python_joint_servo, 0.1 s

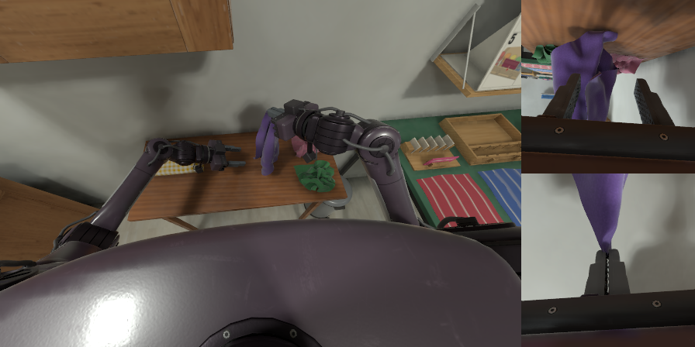R joints 6 29 -8 138 -53 -49 66, 491 -80 1092, 78 45 -43, -50 87 0, 2. L joints 22 33 -32 84 -59 4 19, 501 39 861, 17 -85 -49, 98 20 0, 60. Torso joints 765. Base. Head -6 63. Camera 117 -6 1455, 45 -5 -89, -10 -99 0
right.servo_j([0.097, 0.508, -0.148, 2.405, -0.921, -0.859, 1.145])
right.gripper.move(0.002)
left.servo_j([0.381, 0.569, -0.565, 1.468, -1.029, 0.077, 0.332])
left.gripper.move(0.060)
torso.move(0.765)
base.move(0.000, 0.000, 0.000)
head.move(-0.101, 1.099)

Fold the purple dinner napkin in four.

right.gripper.move(0.003)
left.servo_j([0.258, 0.582, -0.520, 1.575, -0.927, 0.028, 0.363])
left.gripper.move(0.064)
